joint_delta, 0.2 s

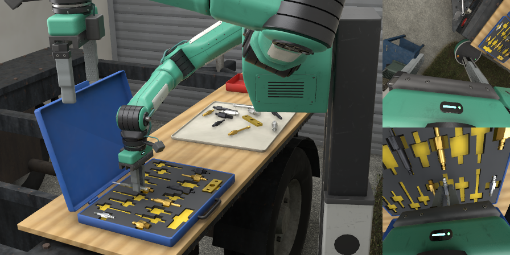R joints 56 21 -91 99 -123 83 100, 460 -10 63, -1 0 -100, 33 95 0, 15. L joints 24 111 -7 107 114 -101 13, 389 560 550, 0 0 -100, 0 -100 0, 110. Torso joints 862. Base. Camera 64 1437 827, 15 -92 -37, -99 -15 -4

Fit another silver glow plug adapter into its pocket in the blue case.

R495496497489493491496485 L500500500500500500500500 B500500500
